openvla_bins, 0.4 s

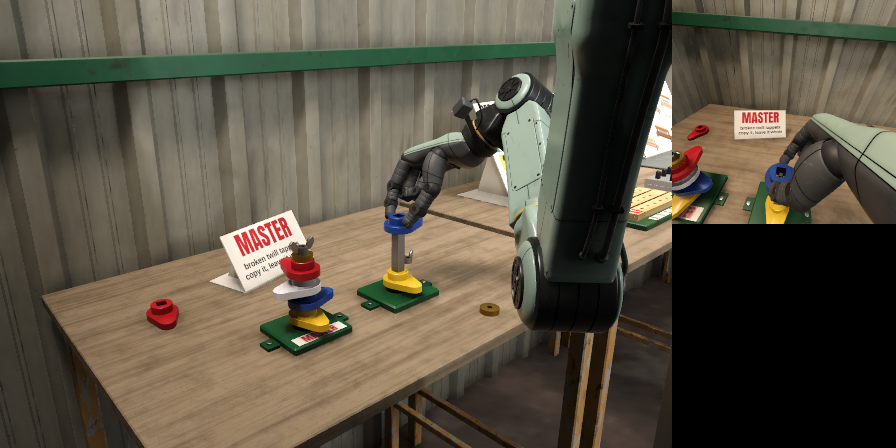R 110 -18 934, -43 90 6, -49 -29 82, 17, tips 20 31 149, 21 80 150, 8 54 76, -13 51 67. Base. Camera 427, -3 -95 -31

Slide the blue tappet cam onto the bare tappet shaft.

128 134 130 128 128 128 5 128 128 128 128 128 128 128 128 128 128 128 128 128 128 128
